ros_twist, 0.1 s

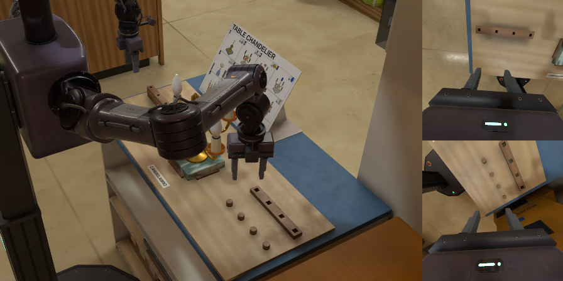R 424 -367 1067, 0 1 -100, 89 -45 0, 58. L 420 363 1010, 0 0 -100, 1 -100 0, 52. Base. Camera -199 -1228 2022, 40 67 -62, 86 -50 1

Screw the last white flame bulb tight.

finished: true
